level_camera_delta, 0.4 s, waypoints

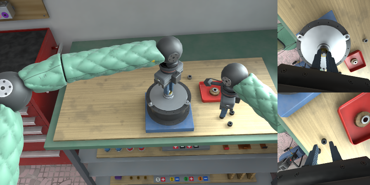R 279 862 587, 0 100 0, 29 0 96, 33. L 56 756 625, 1 100 1, 70 -1 72, 16. Camera 930, -6 77 63, 100 8 0

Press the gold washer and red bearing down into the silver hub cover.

R500500500 L500516500498433500499
